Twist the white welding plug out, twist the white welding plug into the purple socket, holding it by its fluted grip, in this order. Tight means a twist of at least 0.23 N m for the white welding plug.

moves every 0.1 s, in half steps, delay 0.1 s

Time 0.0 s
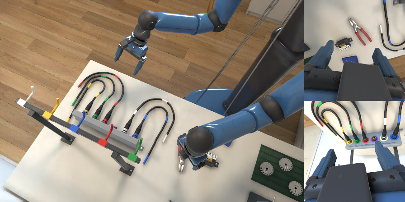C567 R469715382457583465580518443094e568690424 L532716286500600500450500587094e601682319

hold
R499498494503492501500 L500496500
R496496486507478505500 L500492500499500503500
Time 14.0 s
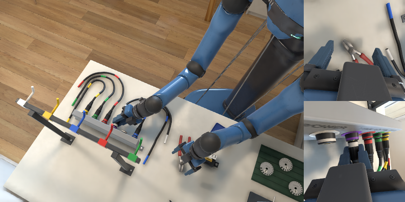C567 R454761333422561485438427529021e553745398 L530757285463591483451496587094e609751323

R501498497488500475500 L500500500
R502500496481500463500
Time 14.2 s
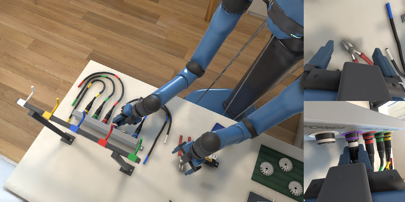C567 R454761333426565483434432531021e552745398 L530757285463591483451496587094e609751323

R502500496479500456500
R503500498479500456500
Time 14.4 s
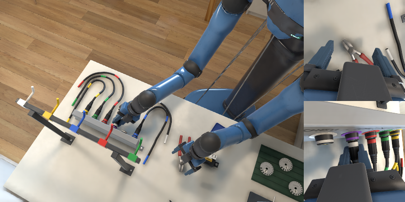C567 R454762332437575478424446536021e549743397 L529757285463591483451496587094e609751323

R503500498479500456500
R505498497479500456500
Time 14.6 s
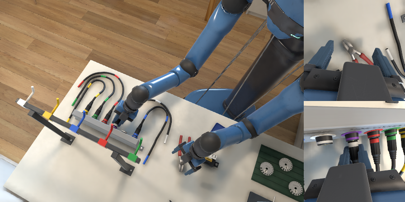C567 R455762332451582472416463540021e544741397 L530757285463591483451496587094e609751323

R505498497478498455500 L502500499
R505498497478498455500
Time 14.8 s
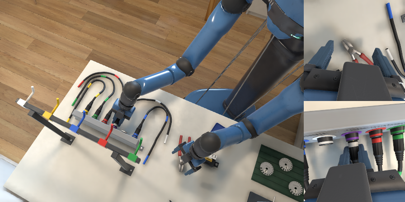C567 R455762332469587463410487542021e536737397 L530757285463591483451496587094e609751323

R505498497479498456500
R505498497479498456500
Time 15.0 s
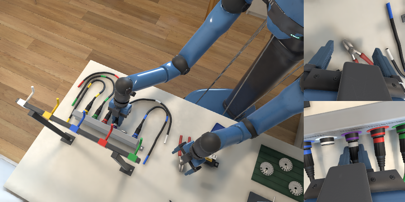C567 R456762332481588457410501543021e533735397 L530757285463591483451496587094e609751323

R505498497479498456500
R505496497479498456500
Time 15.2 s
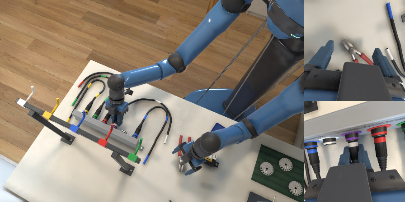C567 R456762332499586448412524541021e526730399 L530757285463591483451496587094e609751323

R505496497479498456500 L500500500
R505496497479498456500
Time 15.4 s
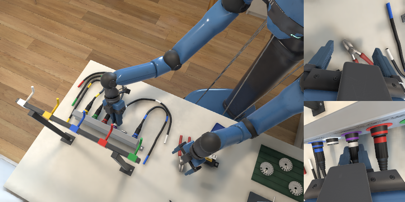C567 R457762331513580441418542539021e521725400 L530757285463591483451496587094e609751323

R505496497479498456500
R503496498479498456500
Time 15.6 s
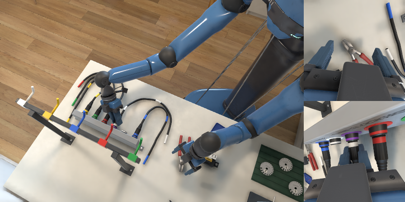C567 R457762331526572435426558535021e515720400 L530757285463591483451496587094e609751323

R503496498485498467500
R503496501491498480500
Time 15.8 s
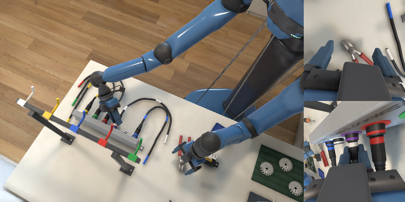C567 R457761331534565432434568531021e512716400 L530757285463591483451496587094e609751323

hold
R504498502498498497500
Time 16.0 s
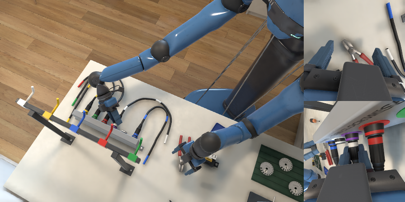C567 R457761331537561430437572530021e509711400 L530757285463591483451496587094e609751323

hold
hold
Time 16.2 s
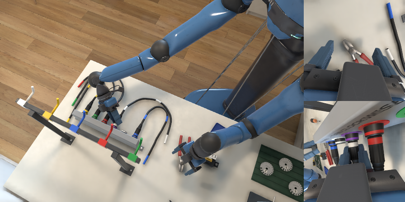C567 R457761331537561430437572529021e509711400 L530757285463591483451496587094e609751323

hold
R504498502498498497500
hold
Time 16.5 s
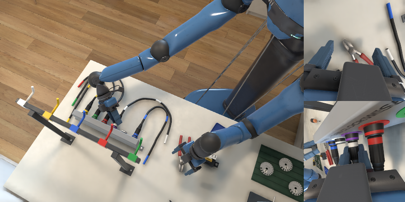C567 R457761331538561430438572529021e509711400 L530757285463591483451496587094e609751323

R504496500500498500500
R503496498500500500510
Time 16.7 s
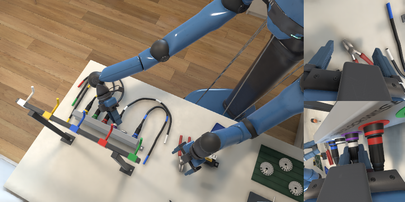C567 R457761331538561430438572529021e509711400 L530757285463591483451496587094e609751323

R503496498500498500505
hold
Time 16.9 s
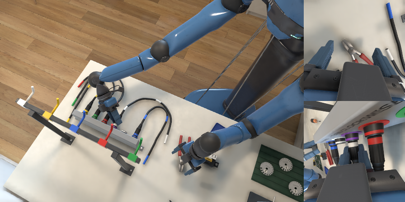C567 R457761331538561430438572530021e509712401 L529757285463591483451496587094e609751323

R502496499
hold
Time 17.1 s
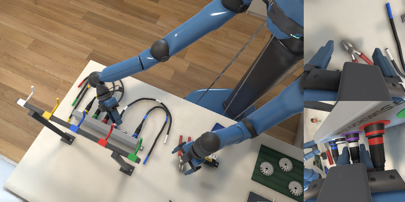C567 R458761331538561430437572529031e509711400 L530757285463591483451496587094e609751323

R498502501
hold
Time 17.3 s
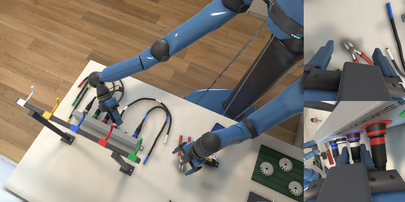C567 R458761331538561430437572529026e509710400 L530757285463591483451496587094e610751323

hold
R500496504503500505500
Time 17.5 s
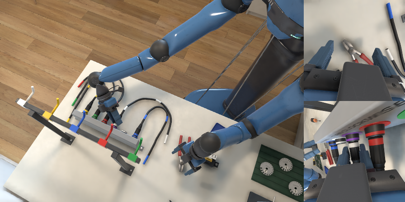C567 R457761331538561430437572529026e508710400 L529757285463591483451496587094e609751323

R498494508506500515500
R493486516509502520500
